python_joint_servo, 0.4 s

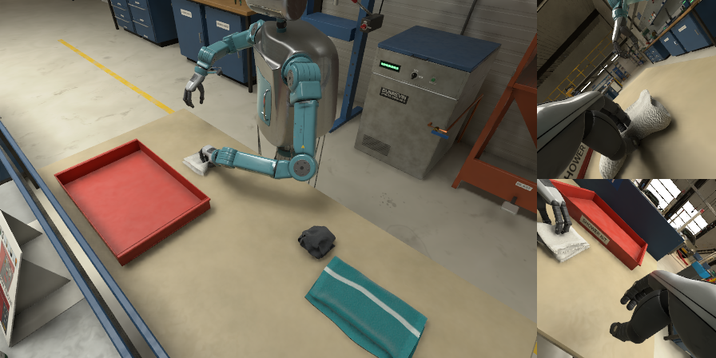R joints 36 65 -43 135 47 -67 36, 402 -226 952, 0 0 -100, 90 43 0, 35, tips 15 22 124, 21 72 126, 4 72 125. L joints 12 39 -33 109 75 -39 -45, 408 105 840, 18 -36 -91, -41 81 -41, 17, tips 17 -34 122, 21 -65 125, 4 -66 125. Torso joints 335. Base. Camera 467 1161 1675, -22 -71 -67, -96 29 1
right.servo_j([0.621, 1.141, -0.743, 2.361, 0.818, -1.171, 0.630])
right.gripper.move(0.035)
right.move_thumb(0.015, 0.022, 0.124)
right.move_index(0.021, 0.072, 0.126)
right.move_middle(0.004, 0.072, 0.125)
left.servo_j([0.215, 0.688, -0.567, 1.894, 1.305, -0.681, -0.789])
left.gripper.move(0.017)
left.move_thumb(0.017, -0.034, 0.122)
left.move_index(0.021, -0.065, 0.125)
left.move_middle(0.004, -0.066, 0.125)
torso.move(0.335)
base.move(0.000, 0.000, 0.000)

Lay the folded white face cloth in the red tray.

right.gripper.move(0.036)
left.servo_j([0.288, 0.685, -0.586, 1.969, 1.156, -0.798, -0.580])
left.gripper.move(0.000)
left.move_thumb(0.017, -0.047, 0.119)
left.move_index(0.021, -0.054, 0.122)
left.move_middle(0.004, -0.060, 0.123)
